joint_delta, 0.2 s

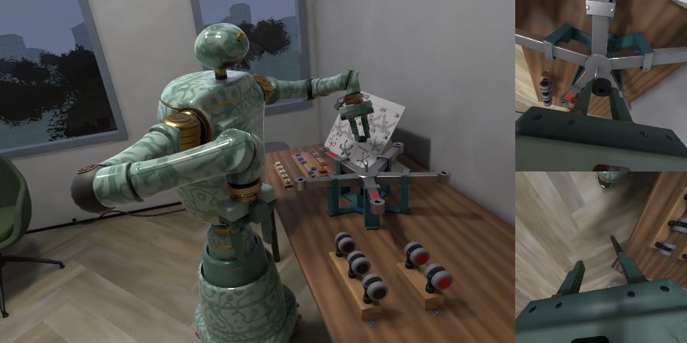R joints 85 89 -67 118 -128 122 -169, 371 -442 300, 0 0 -100, 42 91 0, 63. L joints 59 69 -42 123 114 -100 32, 455 287 272, 27 -27 -93, 71 70 0, 32. Torso joints 299. Base. Camera 684 -954 737, -44 80 -41, 90 42 -13

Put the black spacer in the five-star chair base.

R499500499500501498501500 L524411464468452470548468 B500500500
